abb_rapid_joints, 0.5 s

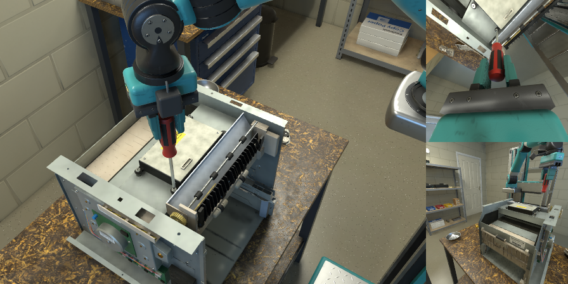R joints -50 40 67 0 73 85, 588 332 499, 0 0 -100, -57 -82 0, 27. Torso joints 904. Camera 278 664 941, 38 -57 -73, -83 -55 0
MoveAbsJ [-50.4,40.4,67.2,0.1,72.6,84.9], vmax, fine, tool0;
g_MoveTo 26.7;
Set_torso [903.6];

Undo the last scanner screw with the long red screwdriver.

MoveAbsJ [-49.9,40.9,66.4,-0.3,72.8,149.8], vmax, fine, tool0;
g_MoveTo 17.0;
